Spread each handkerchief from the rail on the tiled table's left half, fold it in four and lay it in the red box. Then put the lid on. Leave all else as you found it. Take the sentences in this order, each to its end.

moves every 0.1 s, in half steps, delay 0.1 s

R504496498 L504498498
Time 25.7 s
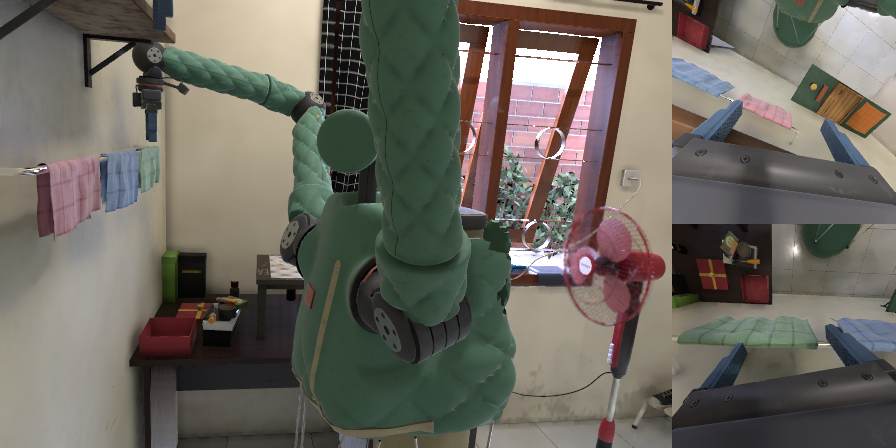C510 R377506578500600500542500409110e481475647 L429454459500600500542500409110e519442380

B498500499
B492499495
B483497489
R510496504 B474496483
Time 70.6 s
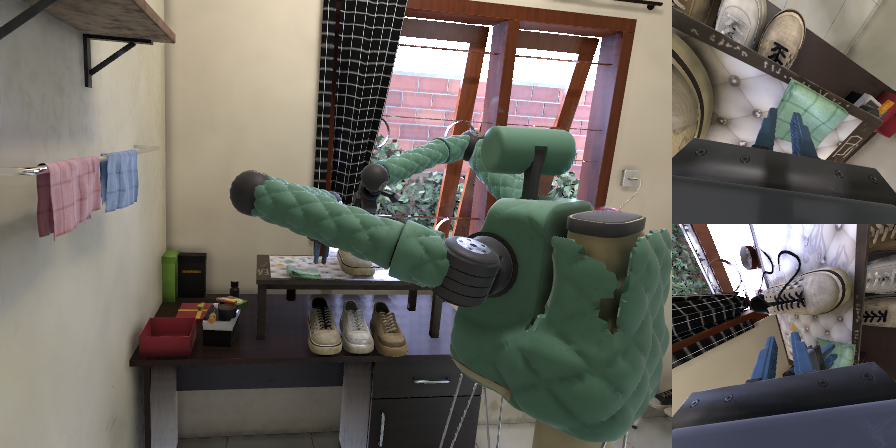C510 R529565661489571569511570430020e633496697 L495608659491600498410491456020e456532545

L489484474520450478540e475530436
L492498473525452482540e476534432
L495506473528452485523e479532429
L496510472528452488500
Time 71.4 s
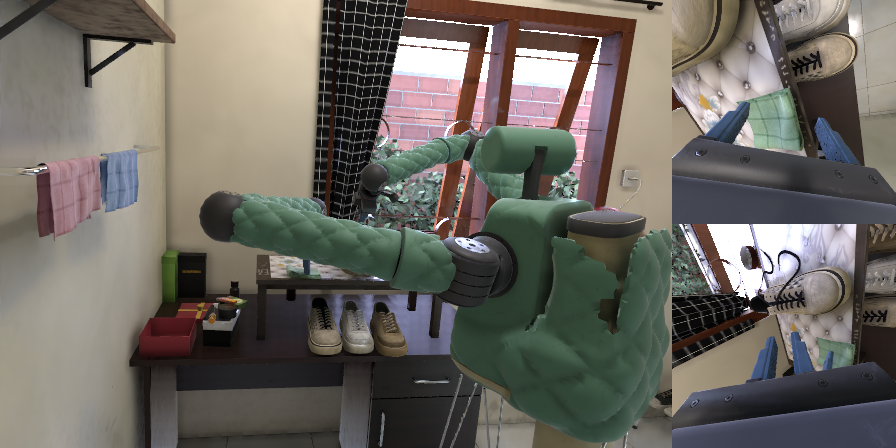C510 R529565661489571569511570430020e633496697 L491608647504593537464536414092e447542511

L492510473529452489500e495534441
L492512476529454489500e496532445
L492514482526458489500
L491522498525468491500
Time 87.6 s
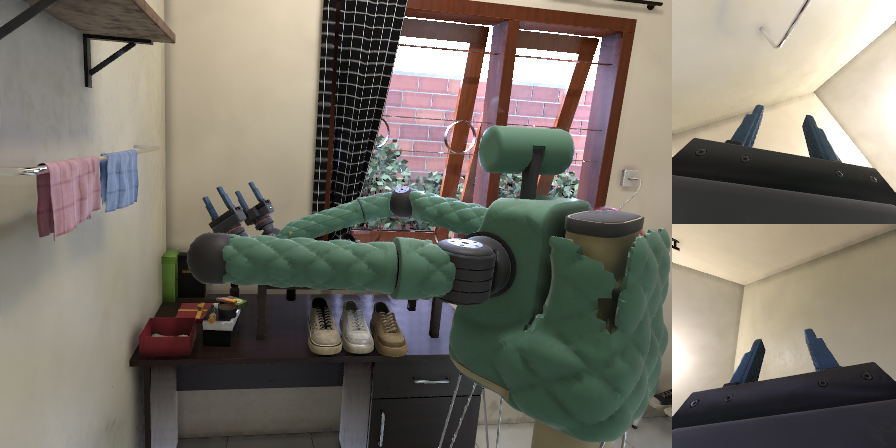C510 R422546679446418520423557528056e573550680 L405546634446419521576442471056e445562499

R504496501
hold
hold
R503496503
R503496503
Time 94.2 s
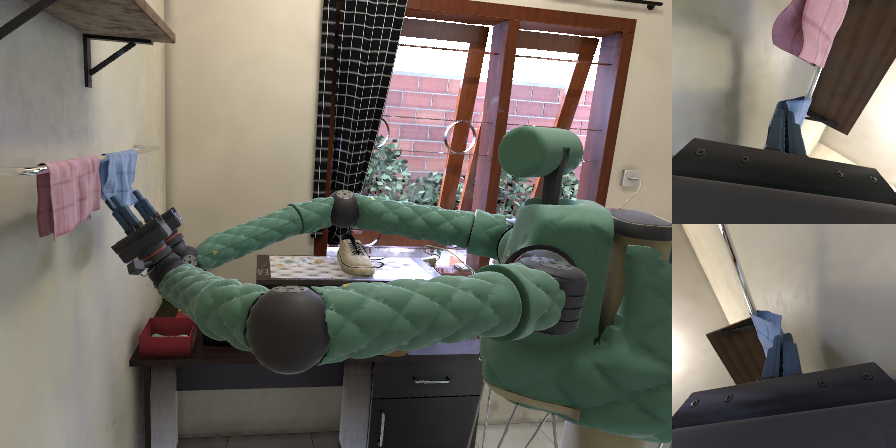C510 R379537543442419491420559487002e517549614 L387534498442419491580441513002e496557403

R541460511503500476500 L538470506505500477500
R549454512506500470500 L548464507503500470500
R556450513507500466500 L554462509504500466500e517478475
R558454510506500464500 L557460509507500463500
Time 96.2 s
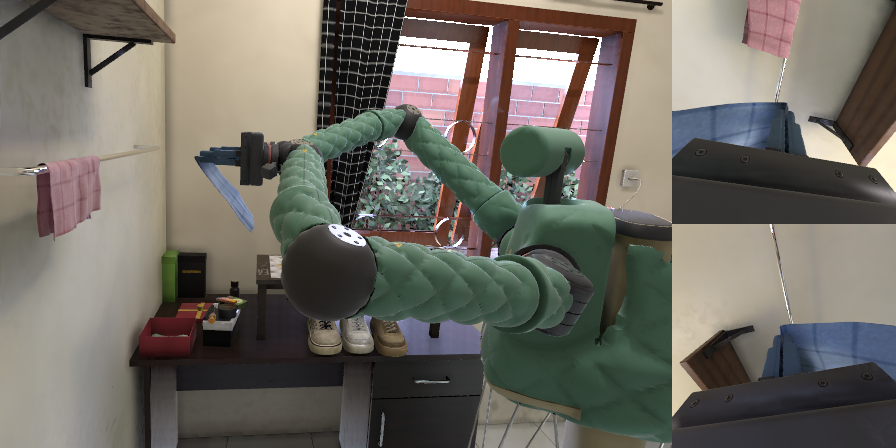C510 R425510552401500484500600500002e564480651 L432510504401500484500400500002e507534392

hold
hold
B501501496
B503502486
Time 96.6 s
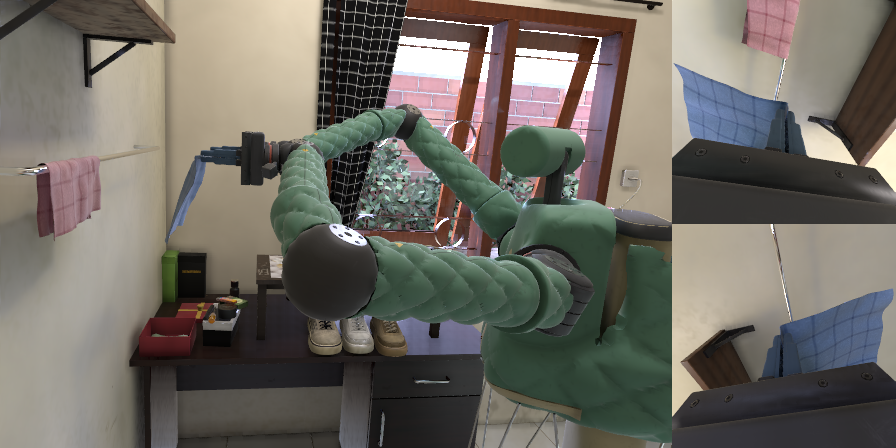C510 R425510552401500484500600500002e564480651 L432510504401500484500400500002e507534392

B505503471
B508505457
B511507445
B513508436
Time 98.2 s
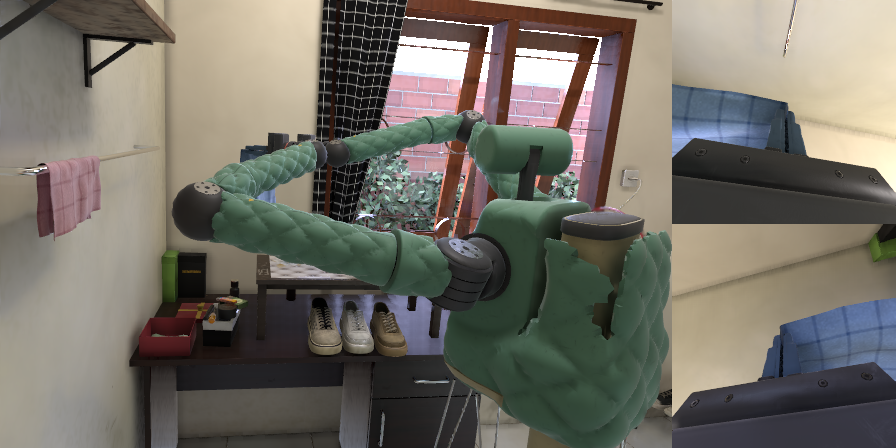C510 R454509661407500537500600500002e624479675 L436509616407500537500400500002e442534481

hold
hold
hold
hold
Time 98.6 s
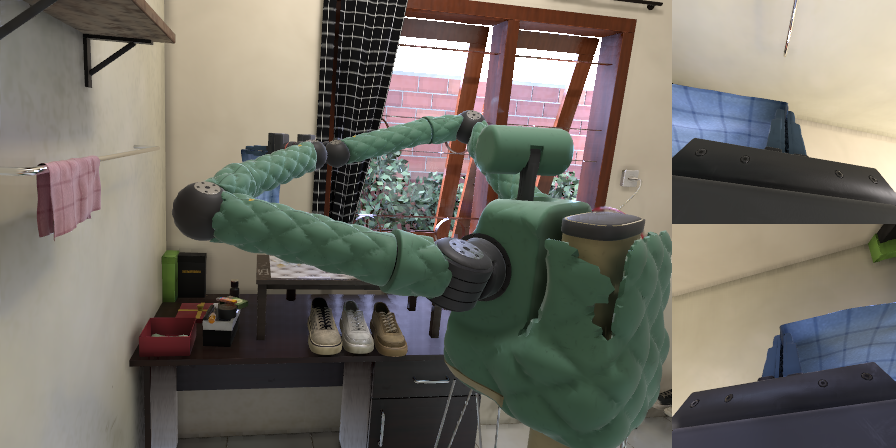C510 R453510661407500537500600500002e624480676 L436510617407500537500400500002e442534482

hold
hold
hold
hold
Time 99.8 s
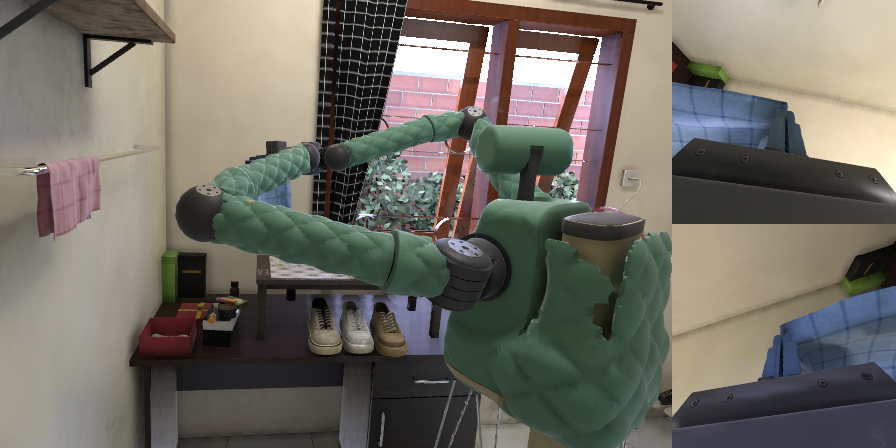C510 R461520674419514557508599487002e624477673 L436521638419514557492401513002e441536489

R542546558482534487500e479504494 L511546600484534485500
R543546556484534488500e476508497 L510546599482534487500
R543546556484534488500e473512500 L510546599484534488500
R543546556484534485500e473516502 L510544599485534486500
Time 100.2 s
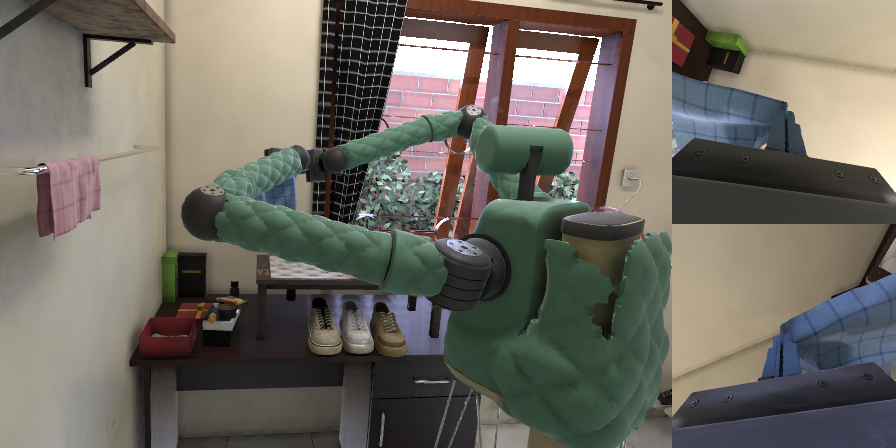C510 R469531686437528572512596473002e623476672 L437531660437529572488405528002e441538499

R542546555484532485500e470520505 L511546594485532486500
R543546553482532487500e471524508 L512546596484534488500
R545546555484534488500e469526510 L511544594484534488500
R543546553484534488500e468530511 L511544594484532488500
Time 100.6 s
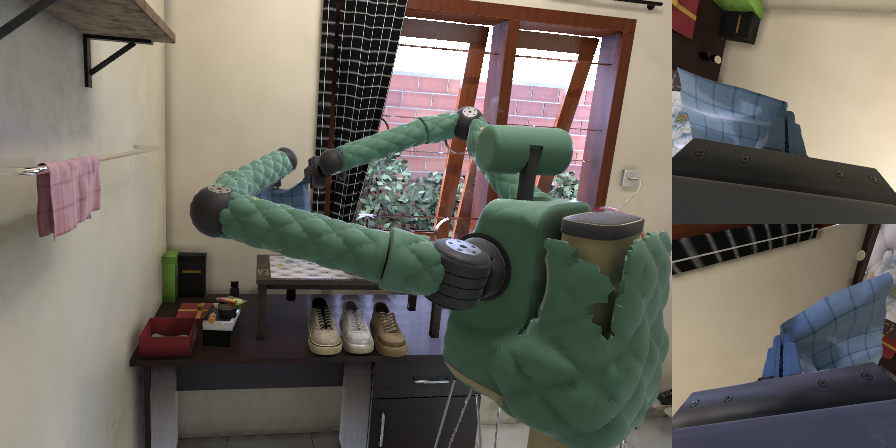C510 R478542698459543580513590459002e621477672 L438542680459543580487410541002e442539511

R540544554484532488500e467536515 L509542593484532488500
R538544557484528488500e472558534 L508544595484530488500
R527544565483522489500e478578550 L504542593483522489500
R517542576481516491500 L501542596481516491500
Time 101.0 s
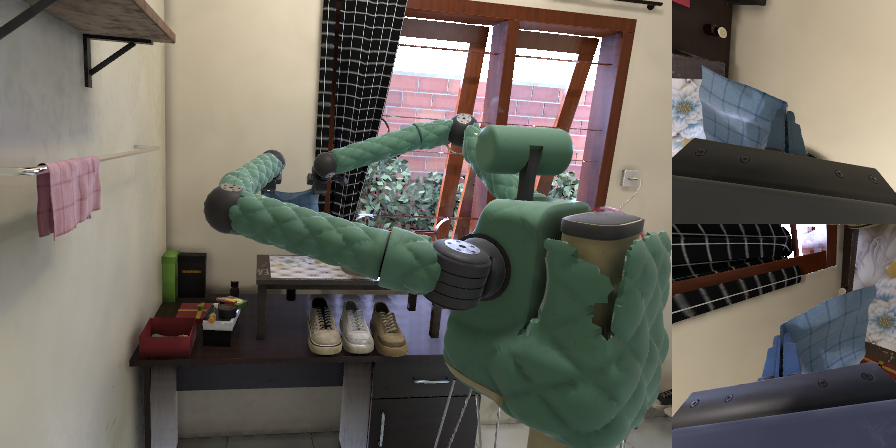C510 R485552710481555581511583446002e618483676 L439552701481556581489417555002e445540528

R505542583481510494500 L497540595481510494500
R495542585481504496500 L494544589481504496500
R493552572484500499500e472568531 L493550572484500499500
R495562555487500499500e470564524 L495564555487498499500
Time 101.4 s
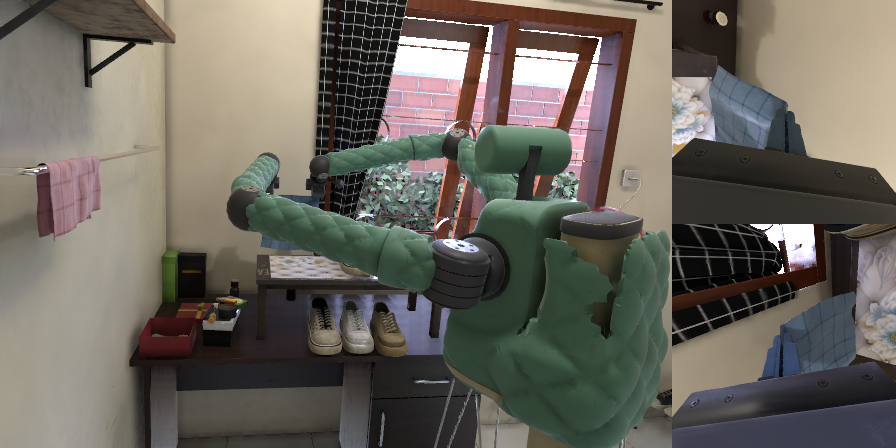C510 R485562728489567573511574434002e616495684 L437562721489567574490426566002e453543552

R498576523e468560520 L497574521493498499500e523540554
R502582491497500500500e469554515 L501582490e502546515
R505580459e472544510 L504580457
R509576437e470538505 L509576437
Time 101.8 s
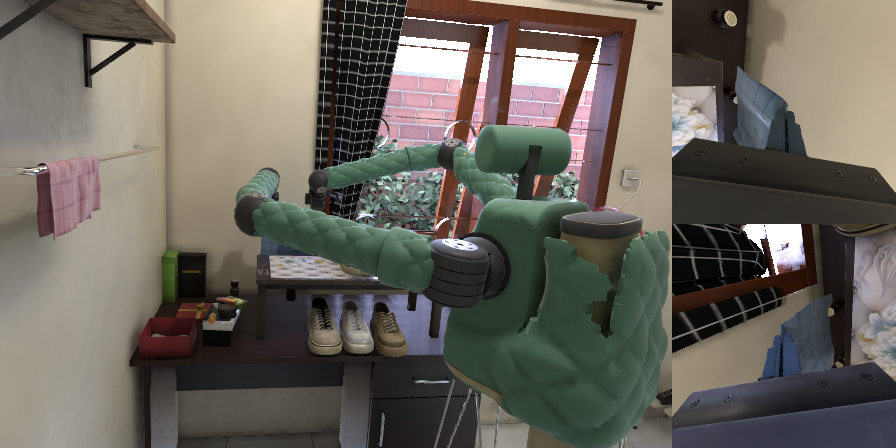C510 R485579732489570570511571430002e614504688 L437580724489570570488429569002e456548559

R514570423e470532503 L512568422
R516564414e469530501 L516564414
R515554407e467524497 L518554407
R517548402e466518493 L517548402
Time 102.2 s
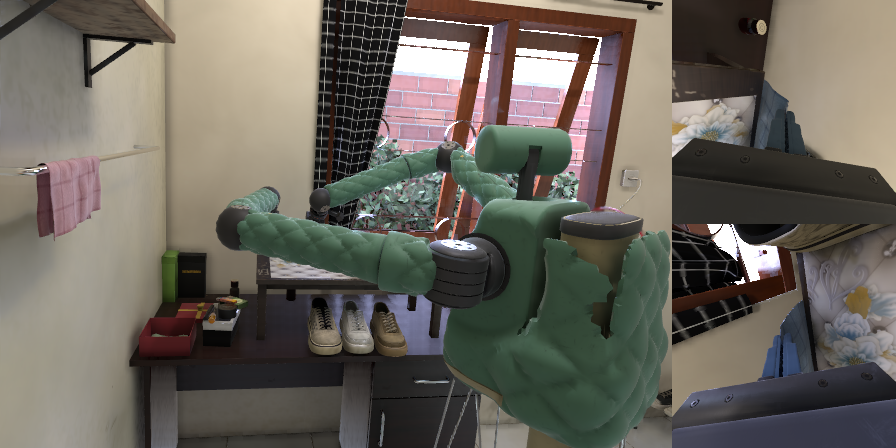C510 R487594715489570570511571431002e612507689 L440594708489570571489428569002e448554544

R519540400e466516490 L517540399
R519536397e464516489 L519536397
R519534397e460516487 L520534396
R519534400e458516486 L520534399
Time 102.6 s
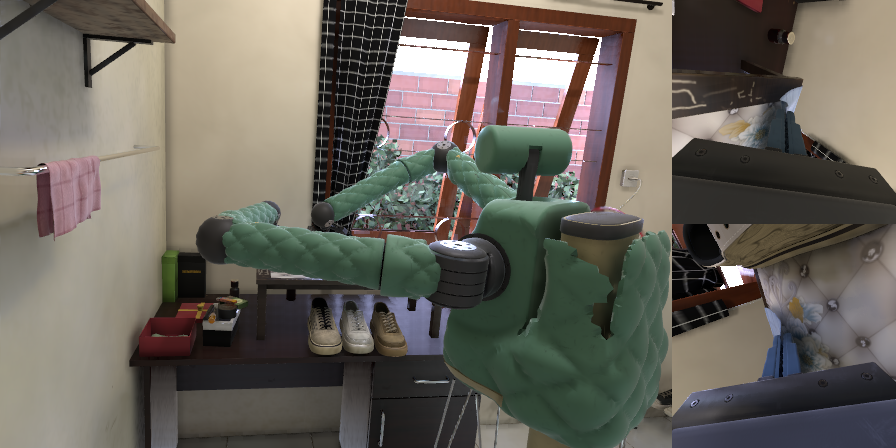C510 R490603694489570570511571431002e607507686 L443603686489570571489428569002e442558523

R520534402e455518483 L519532400
R519532403e454518482 L519532403
R518526407e454518482 L518526407
R516520414e457516482 L516520414
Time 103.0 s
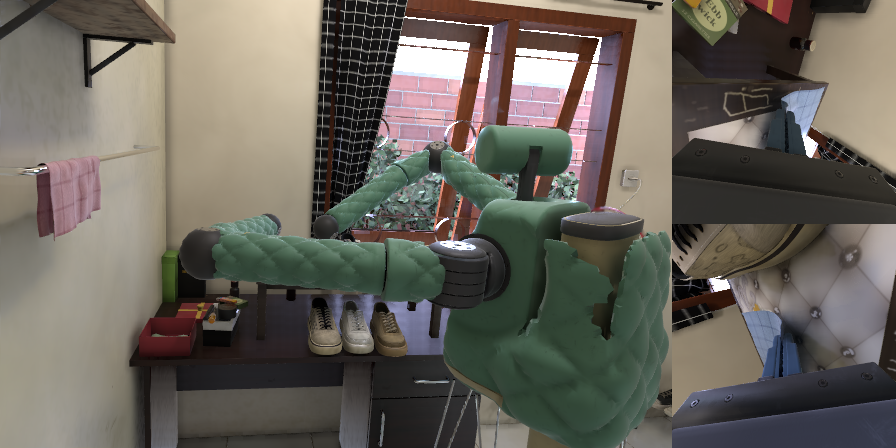C510 R494611673489570570511571431002e600507682 L446611665489570571489428569002e439561503

R515514427e463516485 L514514429
R513510441e467514486 L513508441497500500500
R510506460e474512490 L510504460
R508502477499500499513 L506502476499500501513
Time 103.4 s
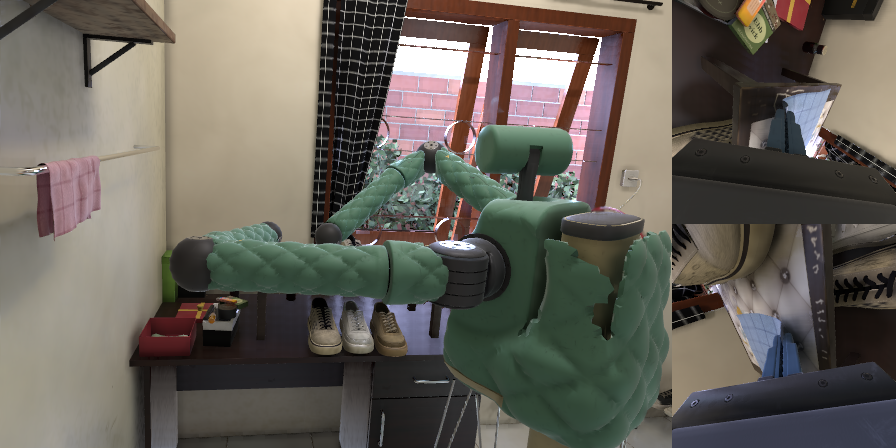C510 R496614657489570570511571431002e593508678 L449614650489570570489429569002e439563487

R505500491 L505500488
hold
hold
R503496497
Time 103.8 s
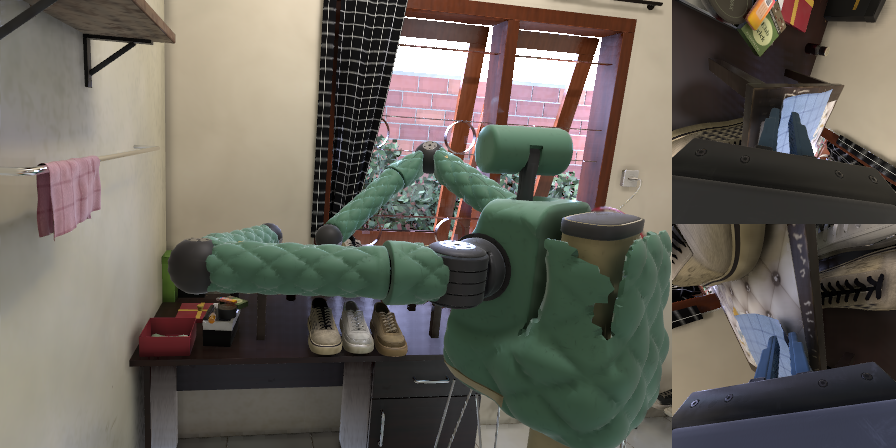C510 R496615656489571570511571430015e592508678 L449614648489570570489429570015e439563485

R504496493 L504496493
R505496486 L505496486
R507496474 L507496474
R507496466501500501540 L510496466500500500540
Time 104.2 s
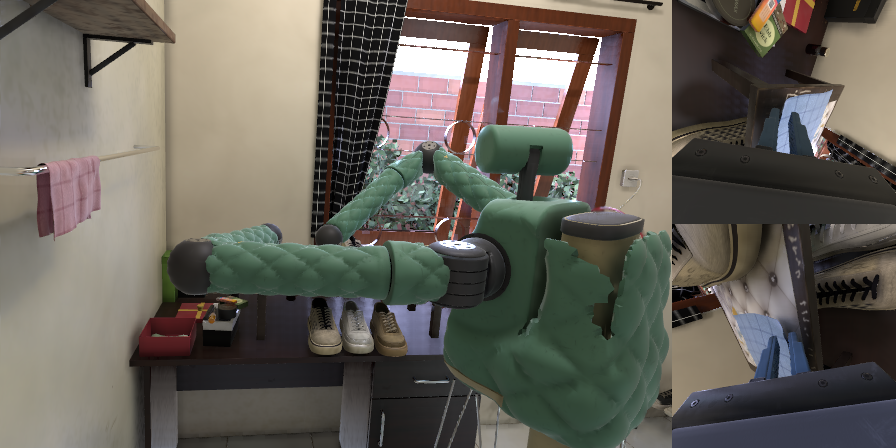C510 R497614654489571570511571430015e591508677 L449614646488570570489429570015e439563484

R508498461501500501540 L508498461500500500540
R508500461500500500540 L508502464500500500540
R507504471500500500540 L509504473500500500540
R505506483500500500533e483510492 L506506481500500500529
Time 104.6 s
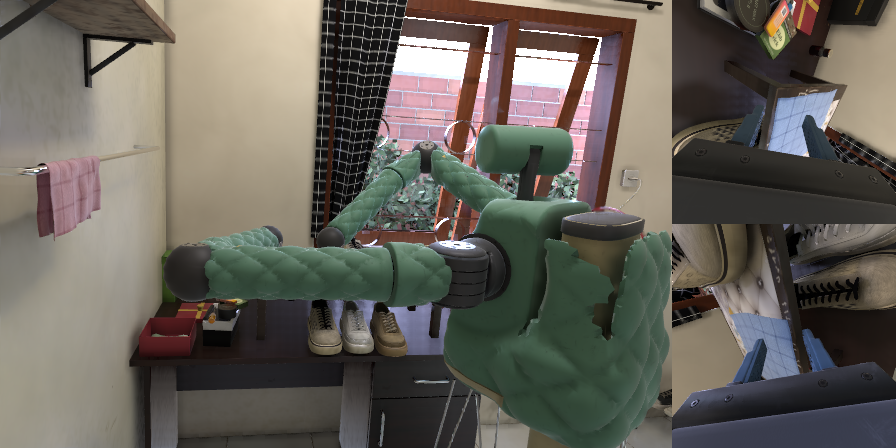C510 R498615646489570570511571431055e588508675 L450615639488570570489429569061e440563476

R504506493e486512495 L505504491
R504502496e490510499 L504502496
Re492510500
hold
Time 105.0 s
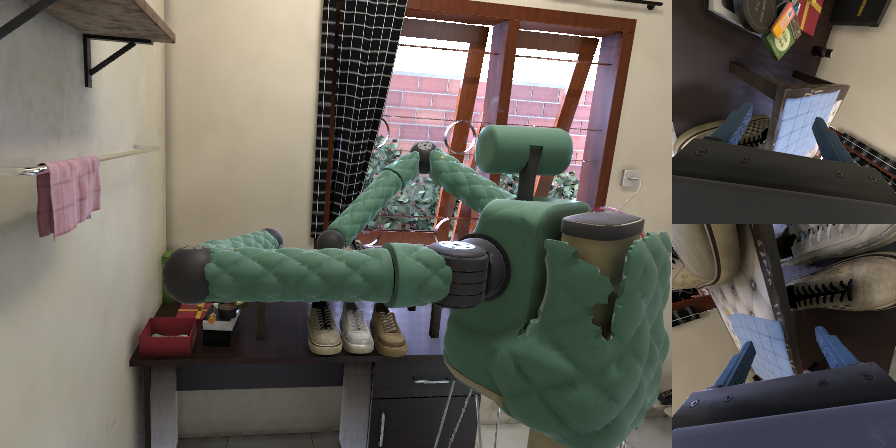C510 R498616645489570570511571430084e587508674 L451616637489570570489429569084e440564474

hold
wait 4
R501498501 L503498503
hold
hold
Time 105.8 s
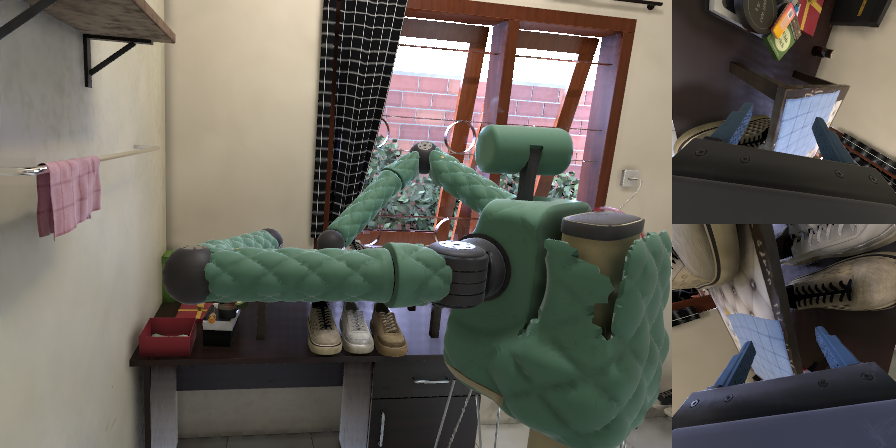C510 R498616645489570570511571431084e586508674 L451616637489570570489429569084e440564474

hold
R503504503 L504502501
R503512506 L504512504
R502524510 L506524508
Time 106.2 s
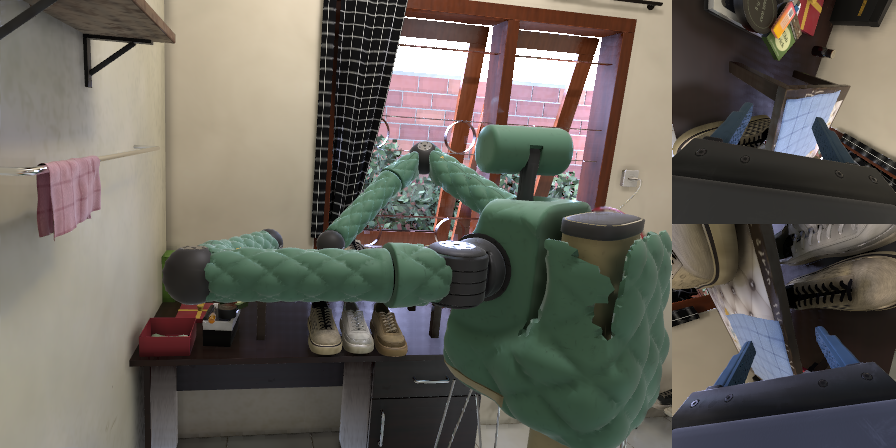C510 R498617645489570570511571431084e586509674 L451617637489570570489429569084e440564474

R500534511 L506534511
R500536511 L507536510
R502532510e486528503 L509532508
R503522503e486524501 L506520503
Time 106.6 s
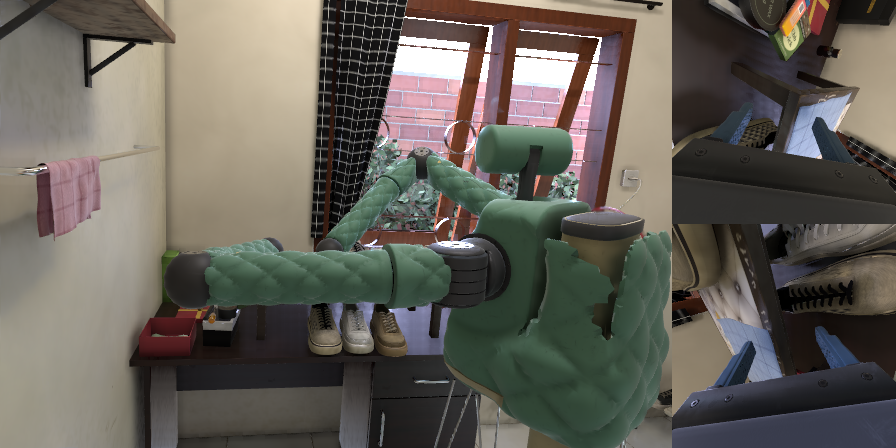C510 R498625648489570570511571431084e585514675 L452625639489570570489429570084e440568477

R505510494e487518499 L504510496
R506504484e486514495 L505504486
R506500479e484510491 L506500479
R506500473 L507498474
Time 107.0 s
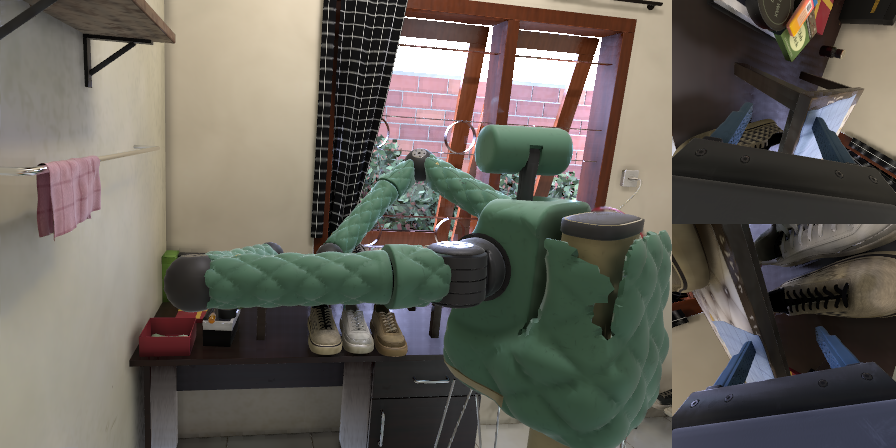C510 R498627646489570570511571431085e583515675 L452627638488570570489429569084e440569476

R506498473 L508496477
R505492486 L504492490
R503486503 L502486504
R500480527 L500480527e494486536
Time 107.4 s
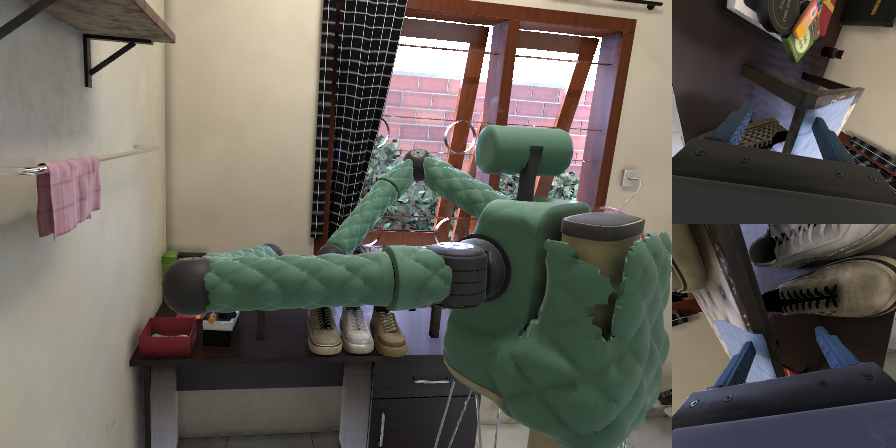C510 R499626642489570570511571431084e582515673 L452626635489570570489429569084e440569473

R496476543 L499476543e492486550
R496470548 L496468548e494490551
R496466540 L497466538
R497454524 L500454524
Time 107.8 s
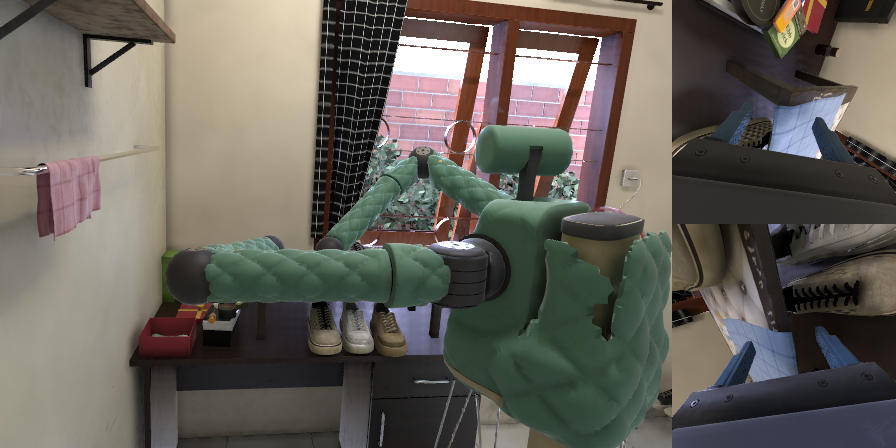C510 R497621651489571570511571430084e586513676 L451621643489570570489429570084e439567479

R502456510 L502456510
R503456503 L500456503500500500500
R503470500499500501460 L503468500500500500460
R503484500499500501460 L503482500500500500460
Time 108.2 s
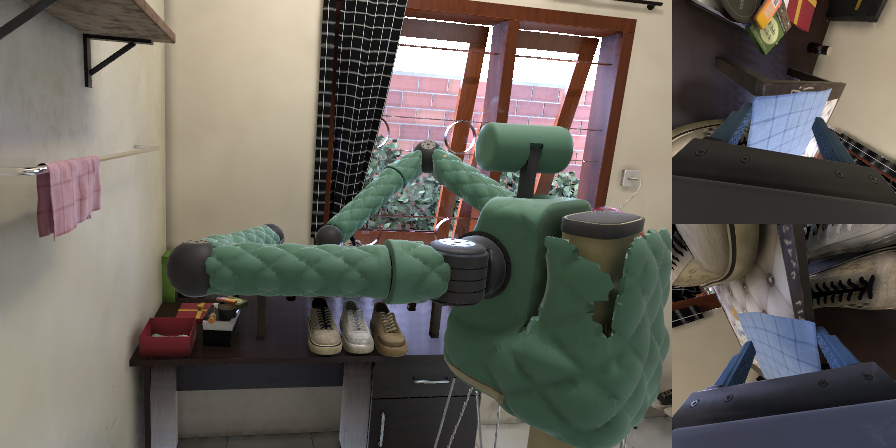C510 R497613653489570570511571430084e590508677 L451613645489571570489429570084e439563482

R503494497500500500460 L504494498500500500460
R503502494500500500460 L504502496500500500460
R504506490500500500460 L504506490500500500460
R505508488500500500478e486514492 L505508488500500500460
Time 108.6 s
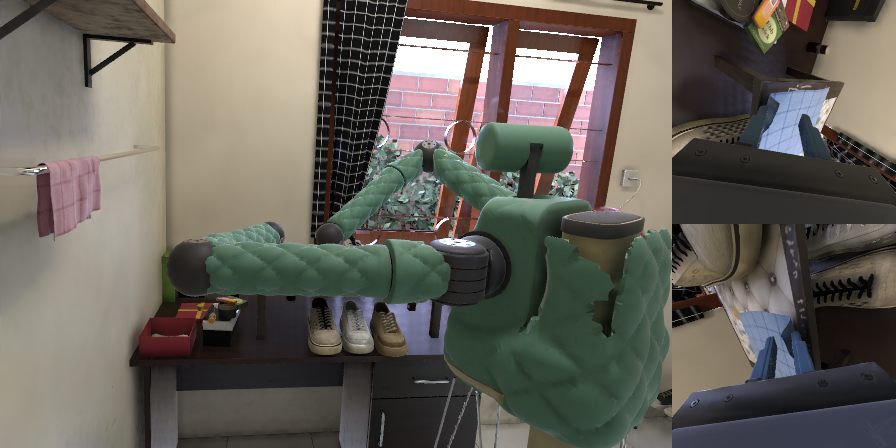C510 R497613652489571570511571430011e591507677 L451613645489571570488429570044e439563482

R505508488 L505508488500500500460e499504501
R504506490 L505506491e502502504
R504502496 L504500496
R504500498
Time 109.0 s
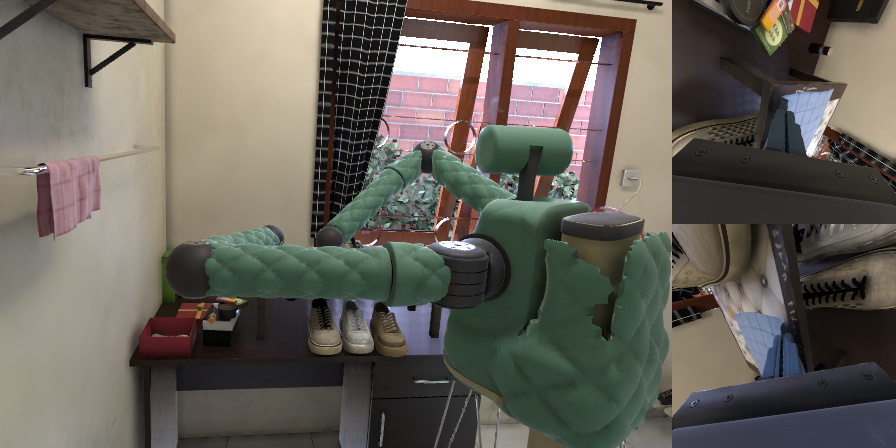C510 R497615650489571570511571430002e590508676 L451615642489570570488429569002e439563480

hold
hold
R504496487 L507496487
R507494471 L509494470
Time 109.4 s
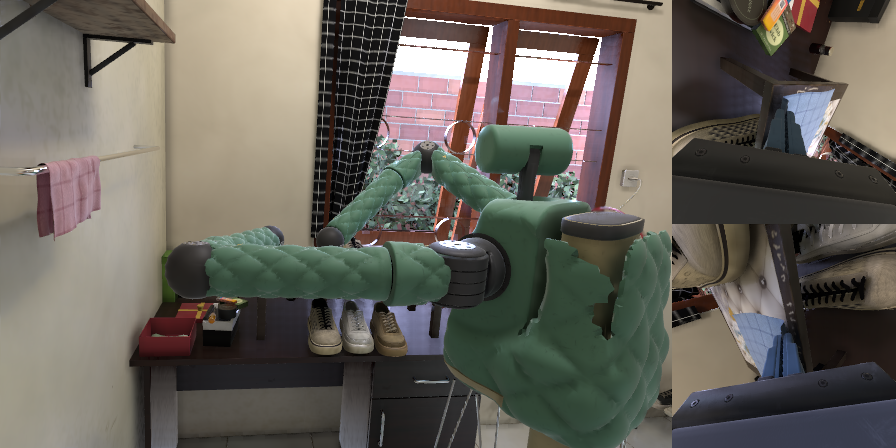C510 R497615650489571570511571430002e589508676 L451615642489571570488429570002e439564480

R511492447 L511492447
R514488429e465502473 L514490429
R515486416499500499500e462500468 L516486414497502500500
R515480419496500499500e469500474 L516480417494502500500
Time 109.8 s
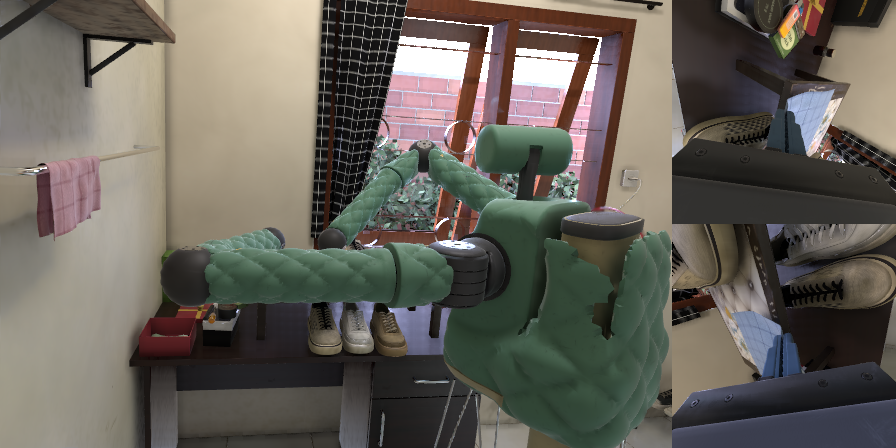C510 R499614637489571570511571430002e585507672 L453614630489571570488429570002e441564469

R513472444487500499500e496500496 L513470444487500499500
R506462479477500498500 L506460479479500497500
R501454520467500494500 L504454520467500494500
R496450551457500493500 L498448552457500493500
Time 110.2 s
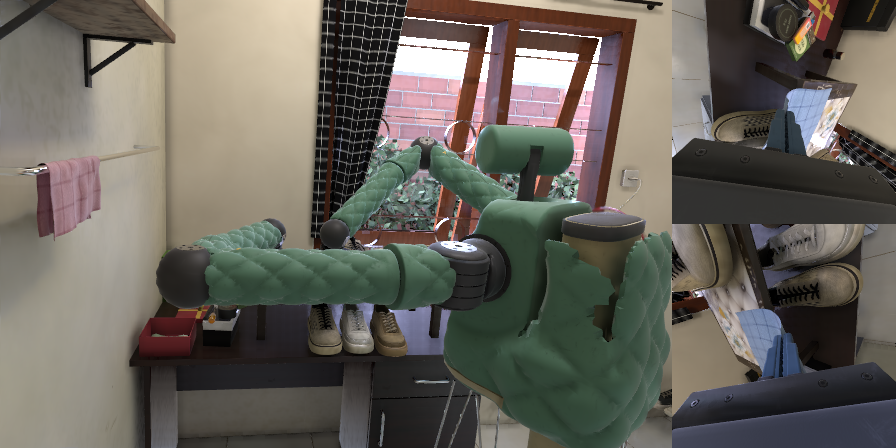C510 R501607628490578561512562423002e586505671 L455608620490578562488437577002e443560461

R492456574450500492500 L493452575450500492500e479444658
R491464584447500492500 L491460587447500492500e489442680
R489482585449500494500 L489480588446500494500e500454688
R489498585449500494500 L489498588446500494500e513468695
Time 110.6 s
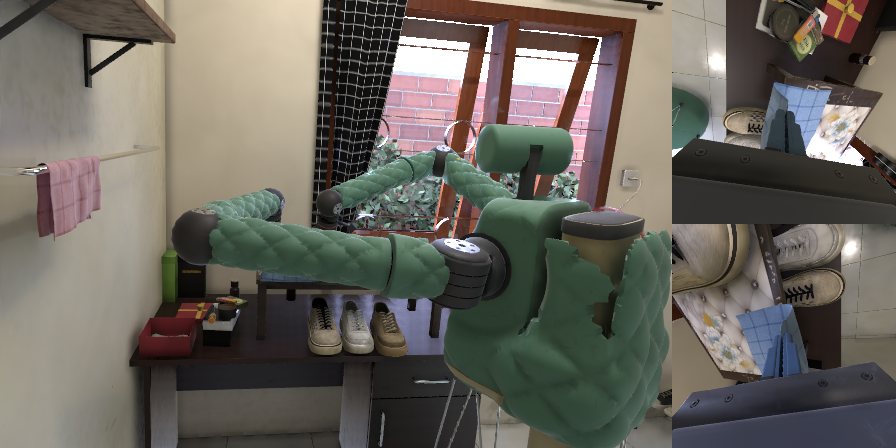C510 R498599643496595530515530406002e604511687 L453600636496595530485469594002e439549489

R488518587450500492500 L490514591449500494500e526478699
R489536585450500492500 L491532590450500492500e538498695
R492548577456500495500 L491544581456500495500e545514678
R493552570462500494500 L492552571460500496500e551528666
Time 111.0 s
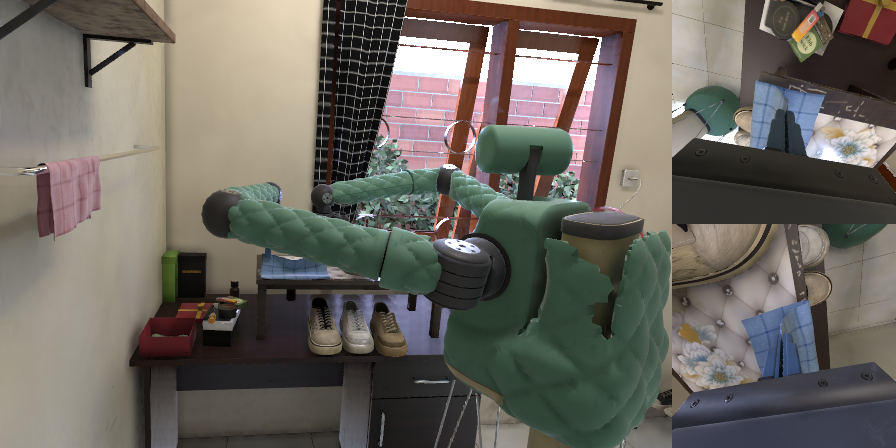C510 R495605662502600493516493402002e615529698 L450605655502600494484507599002e444543526

R495548553469500496500 L495548555469500498500e549532638
R496540540476500497500 L497540541476500497500
R498526523486500498500 L500528524486500498500
R500512511493502499518 L499516510492500500518
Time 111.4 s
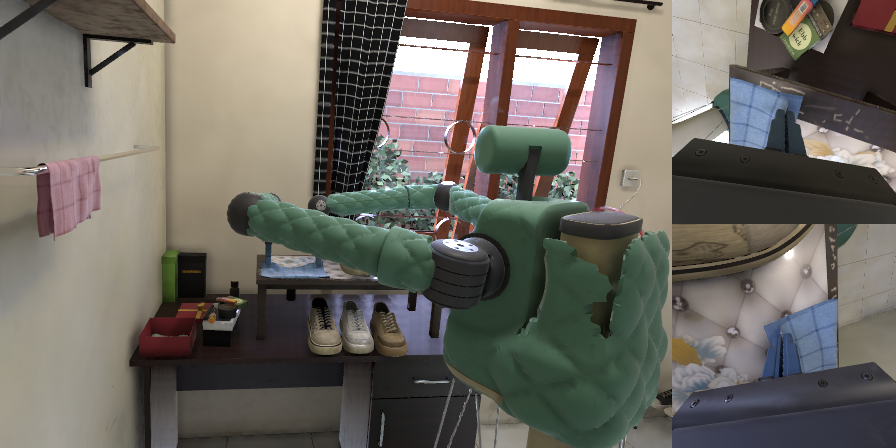C510 R494615673505596472516471405002e617545703 L448615666506596472485529595002e453547553

R501504501 L499504501
hold
R501498499500500500500
R500498500 L501500501
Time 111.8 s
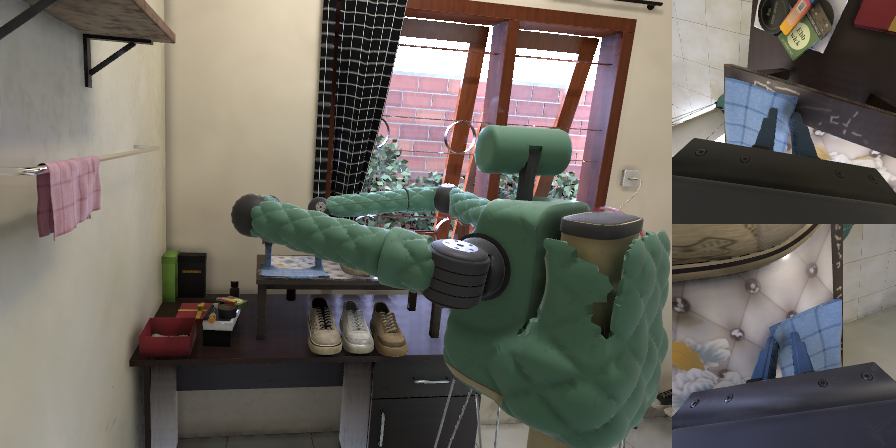C510 R494616674505595470515469406020e617547703 L448616667505595470485531594020e454548557

R499498507 L502498507
R498496514 L501496514
R500490524 L497494521500496500500
R501482528504500501500 L495492523499488499500
